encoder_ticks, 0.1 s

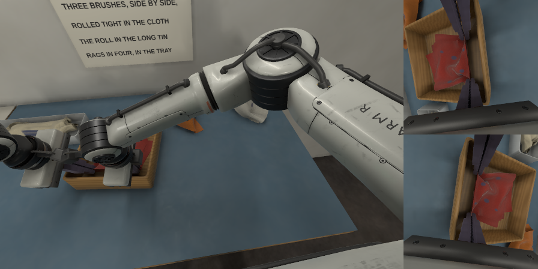R joints 93 -13 -113 80 76 -66 17, 452 139 33, 33 6 -94, 94 -14 32, 3. L joints 67 67 -82 114 69 -63 -50, 473 276 33, 30 -15 -94, -94 13 -32, 2. Torso joints 375. Base. Head -10 50. Camera 146 -14 520, 63 -11 -76, -18 -98 0
3106,1905,767,2958,2911,1299,2237,3,2808,2808,1114,3340,2828,1331,1485,2,375,0,0,2048,1933,2616

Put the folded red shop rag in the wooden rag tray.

3097,1910,784,2937,2953,1293,2195,4,2820,2792,1115,3319,2865,1291,1469,3,375,0,0,2048,1932,2616
